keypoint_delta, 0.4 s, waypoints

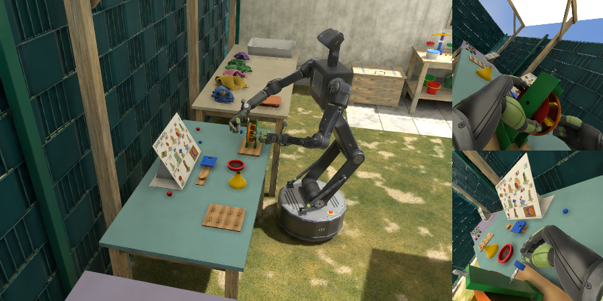R 96 1166 2175, 22 31 -93, -97 15 -17, 0, tips 15 44 125, 24 53 125, 6 51 125, -10 40 61, -21 40 56. L 215 1167 2144, -97 -6 22, 18 38 91, 82, tips 15 3 124, 23 -95 126, 6 -95 125, -10 -43 56, -22 -42 51. Base. Camera 1282, 1 52 86, 100 -2 0

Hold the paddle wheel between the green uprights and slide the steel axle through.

R502499500500501500500501500t500504499i499499499m500498499r500501498l500500499 L500500500497494486503505513t503456496i499526500m500521498r500500500l500500500 B500500500
